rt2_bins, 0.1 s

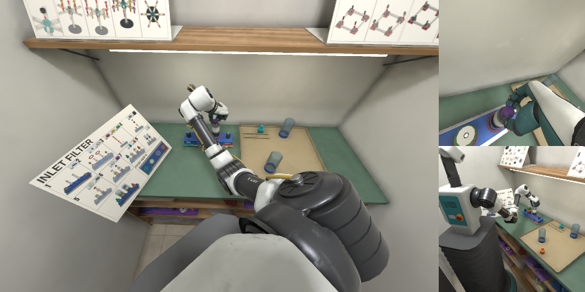R 527 -400 170, 17 1 -99, 4 -100 0, 22, tips 16 25 125, 24 62 126, 7 63 125, -10 42 59, -21 40 53. Base. Head -38 50. Camera 59 -51 669, 49 -39 -77, -62 -79 1

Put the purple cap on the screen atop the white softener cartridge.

0 128 128 126 128 128 128 236 128 128 128 128 128 128 128 128 128 128 128 128 128 128 128 128 128 128 128 128
